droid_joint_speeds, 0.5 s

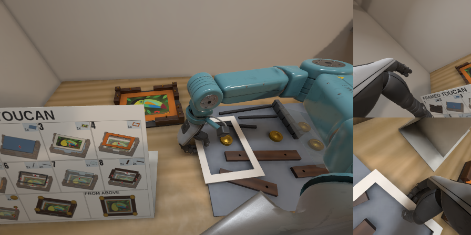R joints 85 56 -84 132 77 -85 6, 362 -222 26, -19 -49 -85, 30 79 -53, 28, tips 15 26 124, 24 68 125, 6 68 125. L joints 22 139 51 116 118 -72 59, 387 190 483, 31 0 -95, -95 0 -31, 96, tips 15 12 123, 21 -106 124, 4 -106 125. Torso joints 209. Base. Head -28 49. Camera 180 -36 458, 58 -31 -75, -47 -88 0

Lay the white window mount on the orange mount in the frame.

[0.01, 0.08, 0.02, 0.04, 0.04, 0.00, -0.04, 0.71, 0.000, 0.000, 0.000, 0.000, 0.000, 0.000, 0.000, 0.000, 0.000, 0.00, 0.00, 0.00, 0.00, 0.00, 0.00, 0.00, 0.00, 0.000, 0.000, 0.000, 0.000, 0.000, 0.000, 0.000, 0.000, 0.000, 0.000, 0.000, 0.000, 0.000, 0.00, 0.00]
